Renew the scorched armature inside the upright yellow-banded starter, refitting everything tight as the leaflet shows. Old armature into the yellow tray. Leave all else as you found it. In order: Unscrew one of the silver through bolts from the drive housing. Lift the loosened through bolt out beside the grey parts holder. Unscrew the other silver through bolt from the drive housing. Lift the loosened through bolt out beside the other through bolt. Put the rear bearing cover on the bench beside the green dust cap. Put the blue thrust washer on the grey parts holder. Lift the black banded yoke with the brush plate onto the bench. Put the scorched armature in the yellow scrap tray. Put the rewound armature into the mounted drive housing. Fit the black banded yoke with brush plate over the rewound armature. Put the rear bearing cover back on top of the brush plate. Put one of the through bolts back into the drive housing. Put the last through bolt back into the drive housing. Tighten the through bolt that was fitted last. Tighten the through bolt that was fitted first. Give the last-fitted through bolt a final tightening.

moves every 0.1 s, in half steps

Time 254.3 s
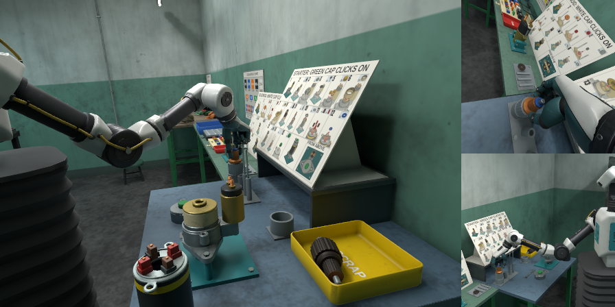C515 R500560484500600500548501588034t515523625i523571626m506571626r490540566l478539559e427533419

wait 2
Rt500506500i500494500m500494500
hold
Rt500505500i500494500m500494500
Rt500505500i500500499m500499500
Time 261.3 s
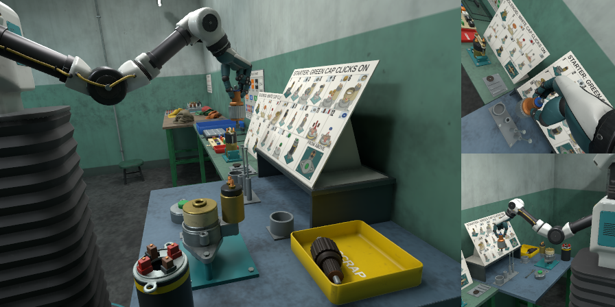C515 R504510474500600500578500563019t515531624i524566625m506564625r490543556l478542551e417496444

B507533465
B504522477
B502509490
hold
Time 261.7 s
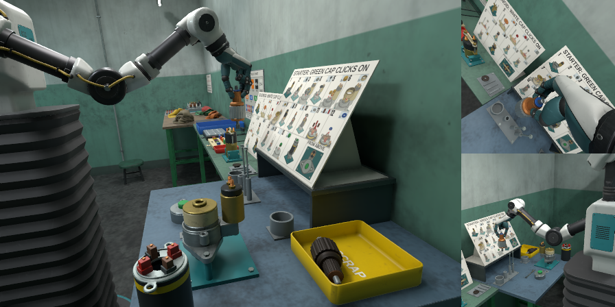C515 R504510472500600500583500555019t515531624i524566625m506564625r490543556l478542551e415497449

hold
hold
hold
hold
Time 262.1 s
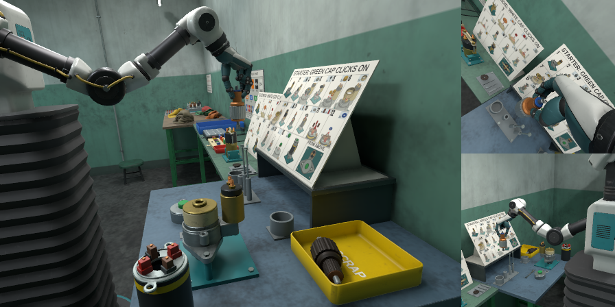C515 R505510470500600500583500555019t515531624i524566625m506564625r490543556l478542551e415497449

hold
hold
hold
hold
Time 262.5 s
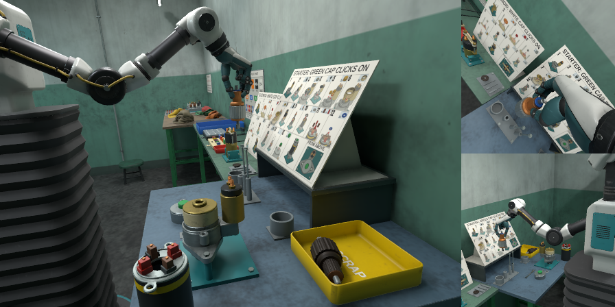C515 R504510471500600500583500555019t515531624i524566625m506564625r490543556l478542551e415497449

hold
R483496483
R469502460
R455506430
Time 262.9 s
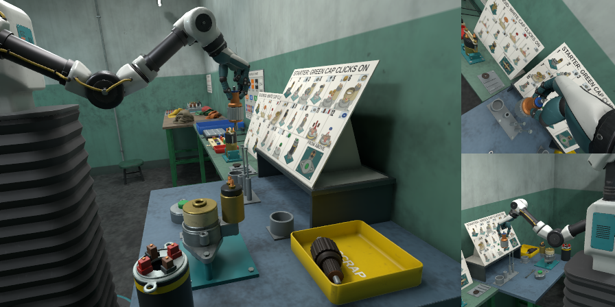C515 R502511467500600500583500555019t515531624i524566625m506564625r490543556l478542551e414500447

R452506411
R457504397500498500500
R465500393
R472496391
